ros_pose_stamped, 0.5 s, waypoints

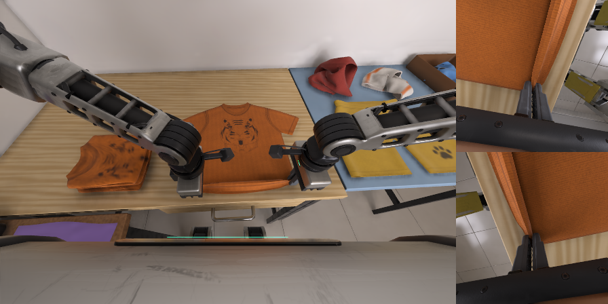R 274 -189 816, 0 0 -100, 100 6 0, 4. L 257 83 816, 0 0 -100, -100 -6 0, 4. Base. Head 0 58. Camera 109 0 1234, 53 0 -85, 0 -100 0
right_pose: {position: {x: 0.2736, y: -0.1885, z: 0.8161}, orientation: {x: -0.687, y: -0.727, z: -0.001, w: 0.000}}
right_gripper: {position: 0.0044}
left_pose: {position: {x: 0.2573, y: 0.0832, z: 0.8159}, orientation: {x: -0.726, y: 0.687, z: 0.000, w: 0.002}}
left_gripper: {position: 0.0040}
base: {forward: 0.0000, left: 0.0000, turn_left: 0.000}
head: {pan: 0.000, tilt: 1.013}

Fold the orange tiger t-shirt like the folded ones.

right_pose: {position: {x: 0.2803, y: -0.1881, z: 0.8467}, orientation: {x: -0.688, y: -0.726, z: 0.000, w: 0.000}}
right_gripper: {position: 0.0064}
left_pose: {position: {x: 0.2648, y: 0.0845, z: 0.8464}, orientation: {x: -0.728, y: 0.686, z: -0.001, w: 0.001}}
left_gripper: {position: 0.0061}
base: {forward: 0.0002, left: 0.0000, turn_left: 0.000}
head: {pan: 0.000, tilt: 1.026}
